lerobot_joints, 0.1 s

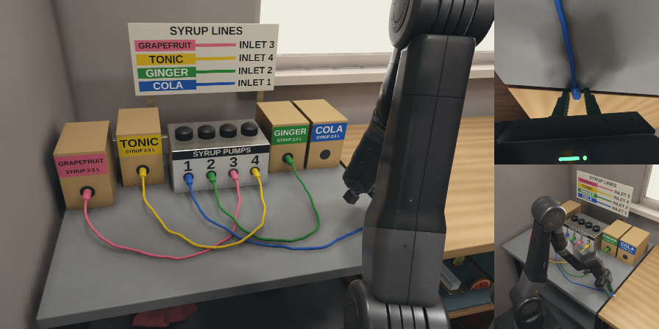R joints 6 28 121 -59 28 109, 451 -167 19, 21 -42 -88, 89 45 0, 28. Torso joints 337. Camera -271 242 575, 86 -5 -51, -3 -100 5
{"j1.pos": 6.4, "j2.pos": 27.9, "j3.pos": 120.8, "j4.pos": -59.0, "j5.pos": 27.6, "j6.pos": 109.4, "grip.pos": 25, "t1.pos": 337.0}

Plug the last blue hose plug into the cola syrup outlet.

{"j1.pos": 6.6, "j2.pos": 28.2, "j3.pos": 121.0, "j4.pos": -60.1, "j5.pos": 27.1, "j6.pos": 110.0, "grip.pos": 25, "t1.pos": 337.0}
